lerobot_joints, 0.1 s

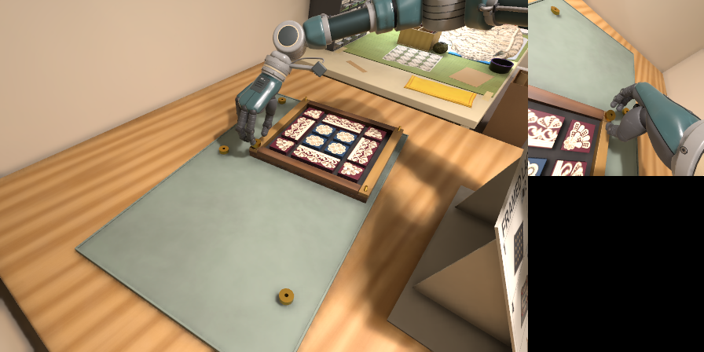R joints 79 48 -99 64 129 -50 -69, 630 -228 66, 2 4 -100, 42 91 4, 32, tips 15 24 124, 24 70 125, 6 71 125, -10 40 66, -21 39 59. Torso joints 664. Base. Camera 407 396 522, 23 -71 -66, -94 -34 3
{"j1.pos": 78.5, "j2.pos": 47.6, "j3.pos": -98.8, "j4.pos": 63.9, "j5.pos": 129.1, "j6.pos": -49.5, "j7.pos": -68.5, "grip.pos": 33, "thumb_x.pos": 15.3, "thumb_y.pos": 23.7, "thumb_z.pos": 124.2, "index_x.pos": 23.7, "index_y.pos": 70.2, "index_z.pos": 125.4, "middle_x.pos": 6.2, "middle_y.pos": 70.5, "middle_z.pos": 124.9, "ring_x.pos": -9.9, "ring_y.pos": 40.0, "ring_z.pos": 66.0, "little_x.pos": -21.4, "little_y.pos": 38.6, "little_z.pos": 59.4, "t1.pos": 663.6, "forward.pos": 0.0, "left.pos": 0.0, "turn_left.pos": 0.0}

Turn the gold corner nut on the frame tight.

{"j1.pos": 76.5, "j2.pos": 40.9, "j3.pos": -93.9, "j4.pos": 50.8, "j5.pos": 131.4, "j6.pos": -66.2, "j7.pos": -87.0, "grip.pos": 33, "thumb_x.pos": 15.4, "thumb_y.pos": 23.6, "thumb_z.pos": 124.2, "index_x.pos": 23.7, "index_y.pos": 70.0, "index_z.pos": 125.3, "middle_x.pos": 6.2, "middle_y.pos": 70.6, "middle_z.pos": 124.8, "ring_x.pos": -10.0, "ring_y.pos": 39.9, "ring_z.pos": 66.0, "little_x.pos": -21.1, "little_y.pos": 38.6, "little_z.pos": 59.4, "t1.pos": 663.6, "forward.pos": -0.3, "left.pos": 0.1, "turn_left.pos": 0.0}
